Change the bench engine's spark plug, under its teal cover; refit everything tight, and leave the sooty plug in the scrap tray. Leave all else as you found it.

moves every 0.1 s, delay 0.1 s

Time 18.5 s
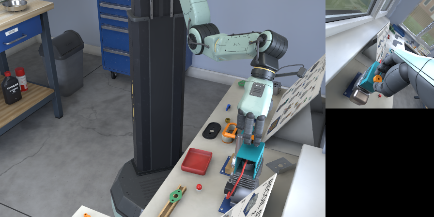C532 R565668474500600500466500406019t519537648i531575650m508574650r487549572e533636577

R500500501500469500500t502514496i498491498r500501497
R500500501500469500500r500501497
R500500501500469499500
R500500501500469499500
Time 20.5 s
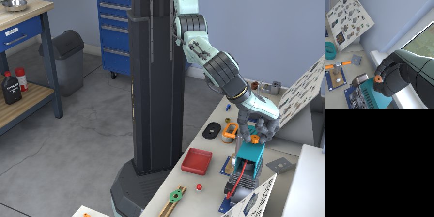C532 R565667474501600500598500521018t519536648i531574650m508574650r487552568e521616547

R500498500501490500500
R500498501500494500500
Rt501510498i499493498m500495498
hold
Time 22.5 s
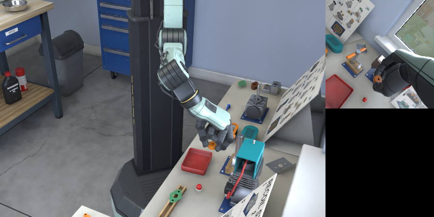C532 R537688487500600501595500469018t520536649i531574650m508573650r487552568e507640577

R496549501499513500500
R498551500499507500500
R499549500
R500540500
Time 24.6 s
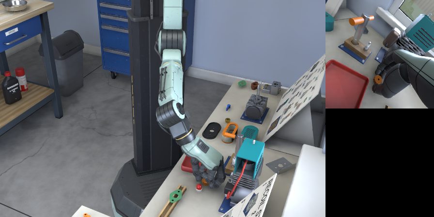C532 R535721487501600500590499457033t519529649i531581650m508581650r487551571e507641579

Rt500501500r500499506
Rr500498505
R500493500r500498504
R500482500
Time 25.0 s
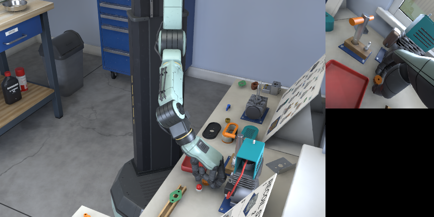C532 R535721487501600500590499457034t519530649i531582650m508583650r487550577e507641579

R500469500
R500458500
R501452500t500497500i499503500m500503500
R502450498t500494500i499506500m500506500
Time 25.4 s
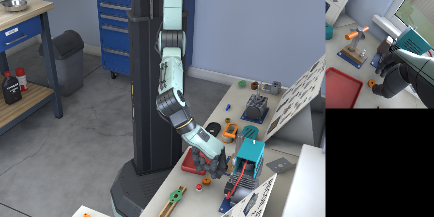C532 R535705487501600499590499457033t519530649i531582650m508583650r487548579e507643582

R504449495t500491500i500509500m500509500
R507450493t500489500i500510500m500510500
R509451491t500489500i500511500m500511500
R510451490501500501500t500490500i500509500m500509500
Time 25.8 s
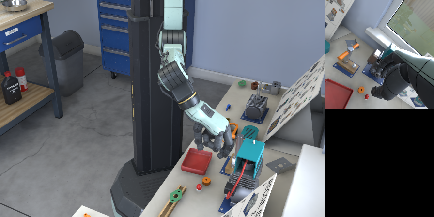C532 R538682485501600499590499457055t519519649i531593650m508593650r487548579e508640577

R514456488
R520465484
R527477479
R535488474
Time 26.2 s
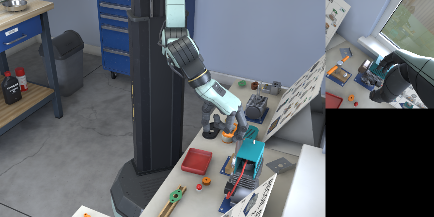C532 R545665479500600500590500457069t519512649i531600650m508600650r487548579e512634567

R537496474
R534502477
R524510484
R511519493
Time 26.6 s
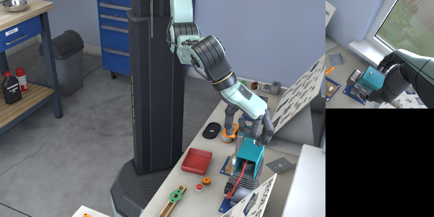C532 R559663469499600501590501457070t519511649i531600650m508601650r487548579e518628559

R502525498
R499525500
R499518500
R500508500
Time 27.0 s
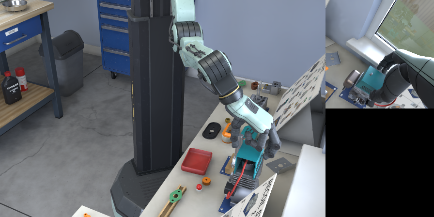C532 R562674467500600501590501457070t519511649i531600650m508601650r487548579e519628559

hold
hold
Rt501506500i500497500m500496500
Rt501507500i500495500m500495500
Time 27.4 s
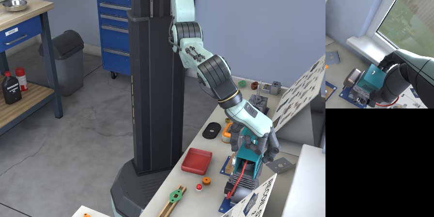C532 R562675467500600500590500457068t519512649i531600650m508600650r487548579e519628560

Rm500495500
Rt500504500i500495500m500494500
Rt500503500i500495500m500494500
Rt500503500i500495500m500494500
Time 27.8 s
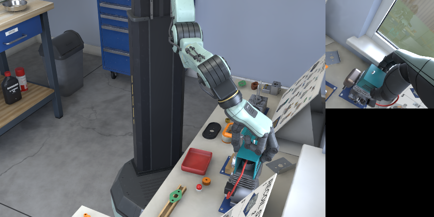C532 R562675467500600500590500457056t520518649i531593650m508593650r487548579e519628560

Rt500499500i500494500m500500499
Rt500504500i500498500m500497499
Rt500512498i499495499m500494498r500500497
Rt501520497i499492499m500490498r500500496
Rt501520497
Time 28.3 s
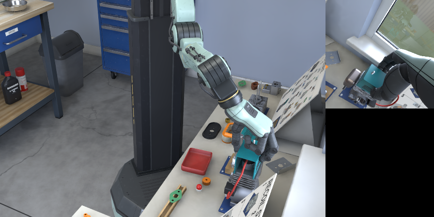C532 R562675467500600500590500457053t519520649i531591650m508592650r487548577e519628560

Rt502520496i499490498m500489497r500500497
Ri499489498r500500497
Rr500500497
Rm499489498r500501497
R500496500r500501497
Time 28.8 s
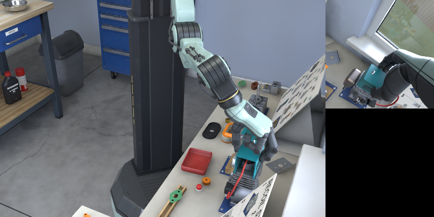C532 R562675467500600500590500457052t520520648i531591650m509591650r487548573e519628560

R500489500
R500481500r500501497
R500475500
R500470500
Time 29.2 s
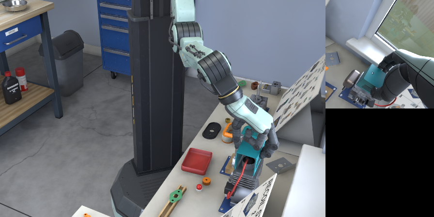C532 R562669467500600500590500457052t520520648i531591650m508591650r487550569e519627559

R500465500r500502499
R496466501
R488473502
R475483504
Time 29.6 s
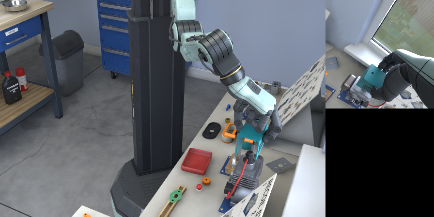C532 R561655467500600500590500457052t520520648i531591650m508591650r487552568e518625556

R460494507
R453503509
R453508508
R459514503501502500500
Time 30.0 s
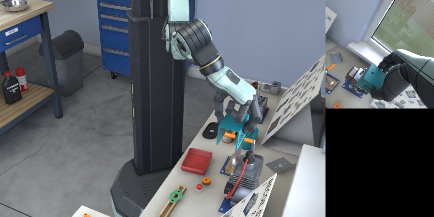C532 R543653470500600500590500457052t520520648i531591650m508591650r487552568e509628559

R467523498501504500500
R475533492500505501500
R483540487500506501500
R488545484500507500500
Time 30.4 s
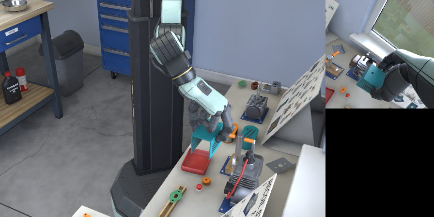C532 R529665468500600500587500451052t520520648i531591650m508591650r487552568e504630561

R490547483499508500500t500520497
R491547484499508501500
R492547486499506501500
R494547490499504500500
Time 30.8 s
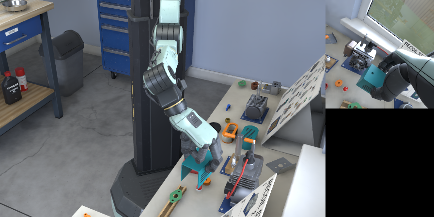C532 R525686461500600501581501442052t519519649i531591650m508591650r487552568e503628559

R497548495499503500500
R500542498
R501530499
R501520500
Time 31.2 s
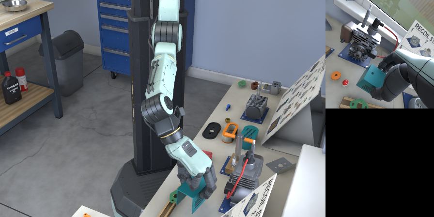C532 R523705459500600501579501439052t519519649i531591650m508591650r487552568e503625555

R501514500
R500509500
hold
hold
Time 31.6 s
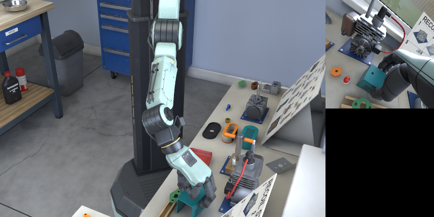C532 R523711459500600500579500439052t519519649i531591650m508591650r487552568e503623554

hold
Rt501511499i500495499m500495499
Rt501500500i500499500m500499500
Rt500499500i500501500m500501500
hold
Rt499500500i500501500m500501500
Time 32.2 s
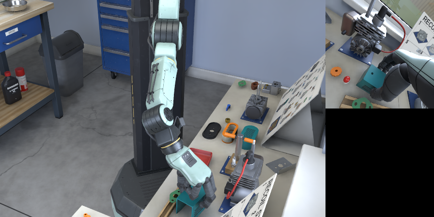C532 R523711459500600500579500439055t520517649i531592650m508592650r487552568e503624554

Ri500502500m500501500
Rt500496500i500506500m500506500r500500501
Rt500494500i500507500m500508500r500498505
Rt500496500i500505500m500506500r500499506
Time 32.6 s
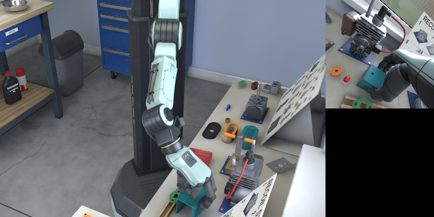C532 R523711459500600500579500439061t519515649i531596650m508596650r487552568e503623554

Rt500499500m500502500r500499506
Rr500499506
Rr500498505
R500493500r500498504
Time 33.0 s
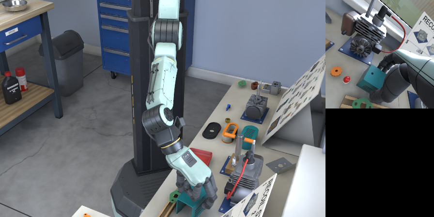C532 R523711459500600500579500439067t519513649i531599650m508599650r487550576e503623554

R500482500
R501471501
R502461502500499500500
R505456504500497500500t500503500i500497500m500497500
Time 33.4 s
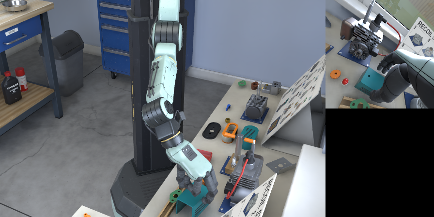C532 R524703459500600500579500439067t519513649i531599650m508599650r487548579e503627557

R512456509501493500500t500506500i500494500m500493500
R520459515501488500500t500510500i500491500m500491500
R526460518501485500500t500511500i500489500m500489500
R529461520501483500500t500511500i500489500m500489500
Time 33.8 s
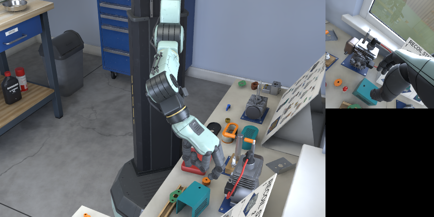C532 R530682464500600499587500450052t519520649i531592650m508591650r487548579e506630561

R529463520501483500500t500510500i500493500m500494500
R531468516501485499500t500504500i500495500m500495500
R535476506501489499500t500503500i500496500m500496500
R540486495501492500500i500498500m500498500
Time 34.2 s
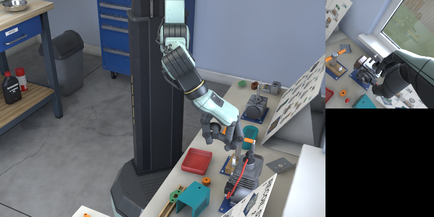C532 R541668472500600499595500470034t519530649i531583650m508583650r487548579e509629560

R543497486t501511498i499495499m500494498r500500498
R538507484t500502500i500499500m500499500r500500501
R524519489r500500501
R509526496
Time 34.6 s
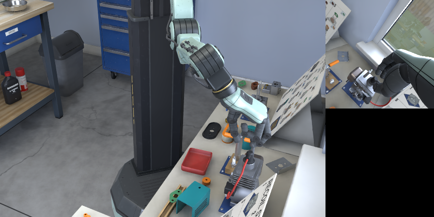C532 R560667467499600501597501477024t520535648i530578650m508578650r487548579e518622552

R501524500
R499518500
R499509500
hold
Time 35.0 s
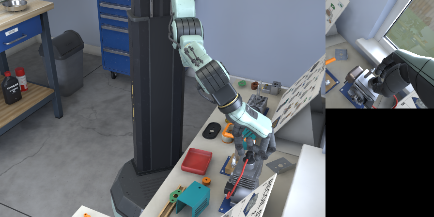C532 R561676466500600500597500477027t519533649i531579650m508579650r487548580e518622553

hold
Rt500503500i500497500m500497500
Rt500505500i500495500m500495500
R500500500t500505500i500495500m500494500
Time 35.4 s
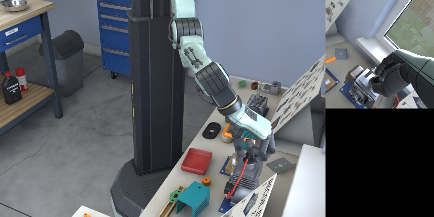C532 R561676466500600500597500477024t519534649i531578650m508578650r487548580e518622553

Rt500505500i500495500m500494500
Rt500505500i500495500m500494500
Rt500500499i500495500m500494500
Ri500494500m500499500
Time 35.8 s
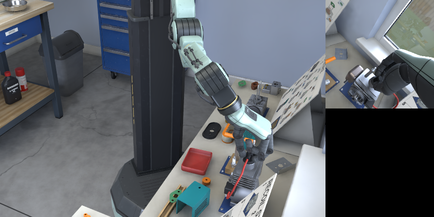C532 R561676466500600500597500477014t519538649i531572650m508572651r487548580e518622553

Rt501511497i499496498m500495497r500500499
Rt502523493i498492496m499490494r500500497
Rt503529490i498489495m499487493r500500496
Rt502522493i498491497m500490496
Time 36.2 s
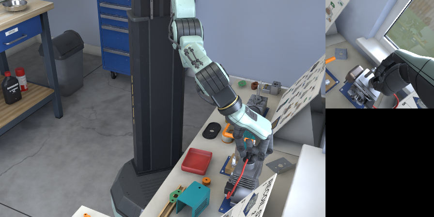C532 R561676466500600500597500477010t520540648i531570650m508570650r487548578e518622553

Rr500500496
hold
Rm499490495r500500497
Rr500501497
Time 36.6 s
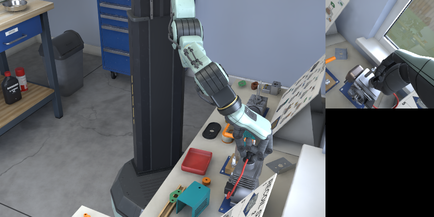C532 R561676466500600500597500476010t520541648i531570650m508570650r487548573e518622553

R500498500
R500494500r500501497
R501490500t501522493i498489496m500489495r500501497
R501487500t502524491i498488495m500487494
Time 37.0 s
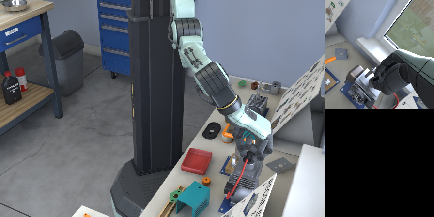C532 R561676466500600500597501477010t520541648i531570650m508571650r487549570e518623553

R501485500t502528489i498486495m499486493r500501498
R500493501t503529489m499485493r500502499
Rt502524491i498489496m499487494
Rt502519494i498491497m500489495
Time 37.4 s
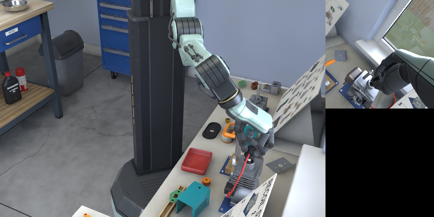C532 R562672466500600500597500477009t520542648i531569650m508570650r487551567e518622553

hold
hold
hold
R500500501
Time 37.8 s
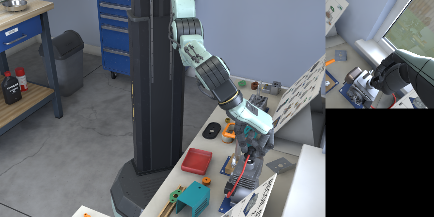C532 R561672466500600500597500477010t520541649i531569650m508570650r487552567e518622553

hold
hold
hold
R499491500
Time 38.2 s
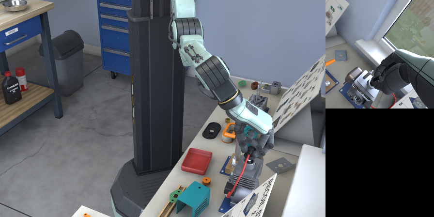C532 R561672466500600500597500477010t520541649i531569650m508570650r487552567e518622553

R498484498500503500500t501518494i498492497m500490496
R493488491500511500500t501516495i498493497m500491496
R488498484500518500500t501515495
R488509484500520500500t501514496i498494498m499492496
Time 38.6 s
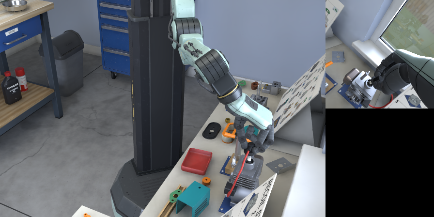C532 R559668463500600500594500465010t519541649i531570650m508571650r487552567e517623553

R491517488500518500500
R496521494499514500500t501516495i498493498m500491496
R499522499499509500500t501517494i498492497
R500518501t502518494m500490496
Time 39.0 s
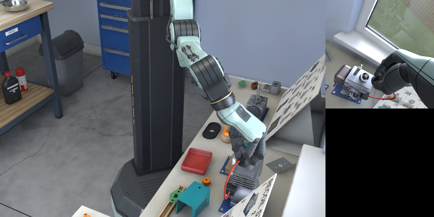C532 R556675459500600501583500444010t519541649i531570650m508571650r487552568e517626557

R500512501t501512496i499494498m499493497
R500506500
hold
Rm500493497
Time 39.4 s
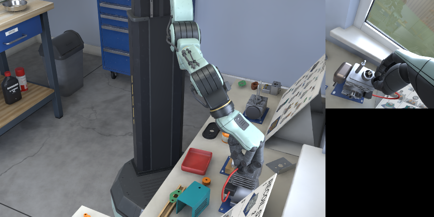C532 R556680459500600500582500442011t519540648i531570650m507571650r487552567e517626557

hold
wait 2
R500501500
R500501499
hold
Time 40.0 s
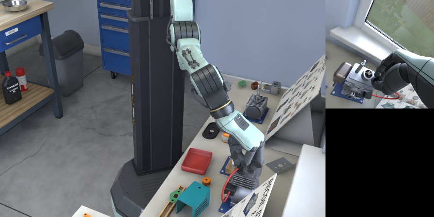C532 R556680459500600500582500442011t519540648i531570650m508571650r487552568e517626557

hold
hold
Rt500506498i499497499m500496498
Rt499500500i500499500m500499500
Rt500499500i500501500m500501500
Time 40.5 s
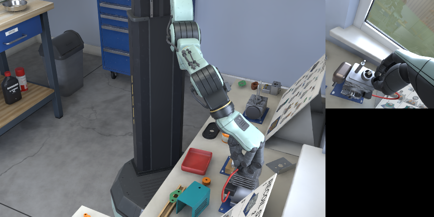C532 R556680459500600500582500442012t519539648i531570650m508571650r487552567e517626557

Ri500501500m500501500
Rt501500500i500502500m500501500
Rt501499500m500501500
Rt501495500i500506500m500506500r500500501
